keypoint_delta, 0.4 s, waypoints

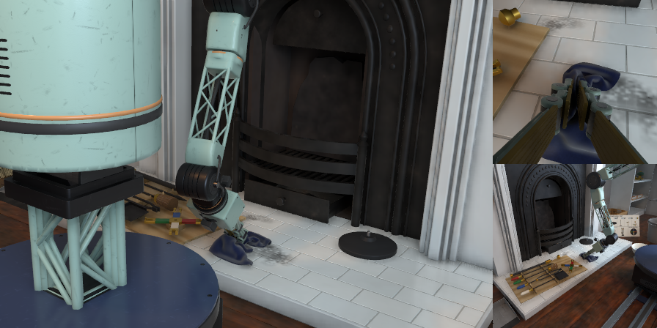R -1 709 1579, 29 70 65, 86 11 -50, 9. Base. Camera 794, 1 30 95, 100 -3 0

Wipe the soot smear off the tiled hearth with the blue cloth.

R544510444517500492507500492 B500500500
